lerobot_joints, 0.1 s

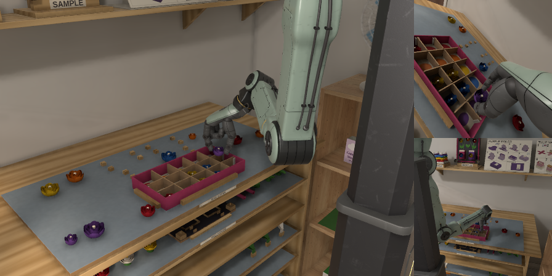R joints 45 2 100 32 -82 -58, 473 -230 941, 1 1 -100, 97 24 1, 21, tips 20 28 148, 20 84 150, 8 52 81, -13 50 72. Torso joints 824. Base. Camera -256 697 1506, 59 -70 -41, -77 -64 0
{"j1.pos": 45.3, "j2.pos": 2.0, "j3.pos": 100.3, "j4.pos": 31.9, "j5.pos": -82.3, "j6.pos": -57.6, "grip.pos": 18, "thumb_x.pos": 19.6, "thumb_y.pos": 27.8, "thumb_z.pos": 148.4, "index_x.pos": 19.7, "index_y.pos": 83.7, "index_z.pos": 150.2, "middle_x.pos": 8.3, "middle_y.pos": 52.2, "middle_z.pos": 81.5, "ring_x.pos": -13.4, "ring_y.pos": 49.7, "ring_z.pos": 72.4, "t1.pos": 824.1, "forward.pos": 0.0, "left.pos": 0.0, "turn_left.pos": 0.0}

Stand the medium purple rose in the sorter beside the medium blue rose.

{"j1.pos": 46.7, "j2.pos": 2.9, "j3.pos": 97.3, "j4.pos": 32.0, "j5.pos": -81.2, "j6.pos": -60.0, "grip.pos": 6, "thumb_x.pos": 20.2, "thumb_y.pos": 33.0, "thumb_z.pos": 147.5, "index_x.pos": 20.8, "index_y.pos": 78.2, "index_z.pos": 149.4, "middle_x.pos": 8.3, "middle_y.pos": 52.2, "middle_z.pos": 82.3, "ring_x.pos": -13.3, "ring_y.pos": 49.7, "ring_z.pos": 72.3, "t1.pos": 824.1, "forward.pos": 0.2, "left.pos": 0.0, "turn_left.pos": 0.0}
